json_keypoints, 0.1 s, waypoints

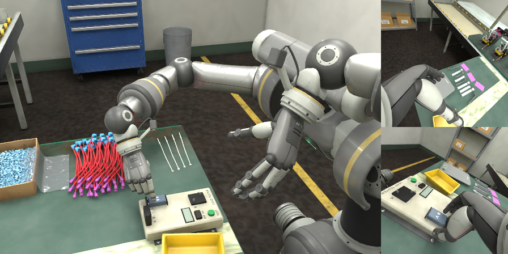R 681 -110 69, -26 0 -96, 5 100 -1, 24, tips 13 15 104, 11 66 106, 6 36 62, -8 34 55, -18 33 50. L 602 208 365, 61 -48 -63, -25 -87 42, 81, tips 13 10 103, 18 -89 104, 3 -89 105, -11 -90 102, -24 -88 86. Camera 809 627 706, -26 -82 -51, -95 30 0
{"right": {"points": [713.0, -110.7, 184.9, 680.3, -132.1, 69.4, 682.3, -88.3, 69.0], "thumb": [12.5, 15.0, 104.2], "index": [11.1, 66.4, 106.0], "middle": [5.5, 36.5, 62.2], "ring": [-8.2, 33.7, 55.4], "little": [-18.3, 32.9, 49.9]}, "left": {"points": [528.6, 265.3, 440.3, 589.2, 163.8, 386.0, 614.8, 251.4, 343.8], "thumb": [12.6, 10.3, 103.3], "index": [17.7, -89.0, 104.3], "middle": [3.3, -89.5, 105.3], "ring": [-10.6, -90.1, 102.1], "little": [-23.6, -87.9, 85.7]}}

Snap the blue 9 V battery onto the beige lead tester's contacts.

{"right": {"points": [708.8, -101.1, 182.9, 676.3, -121.2, 67.2, 678.3, -78.7, 67.0], "thumb": [12.4, 15.1, 104.2], "index": [12.3, 63.5, 105.4], "middle": [5.5, 36.5, 62.3], "ring": [-8.3, 34.3, 55.1], "little": [-17.9, 32.9, 49.3]}, "left": {"points": [529.1, 265.4, 439.6, 589.7, 163.9, 385.2, 615.3, 251.6, 343.1]}}
